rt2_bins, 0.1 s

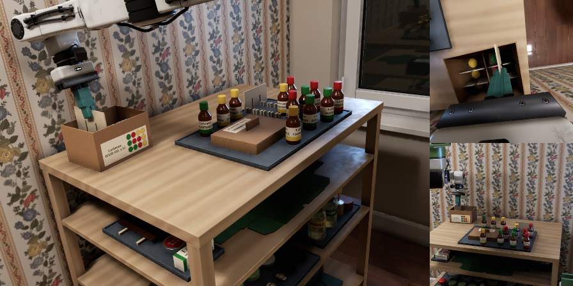R 927 168 132, -31 -2 -95, -5 100 0, 2. Base. Camera 50 644 412, 64 -67 -38, -74 -66 -8

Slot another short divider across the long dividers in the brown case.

0 128 128 124 128 128 129 255 128 128 128
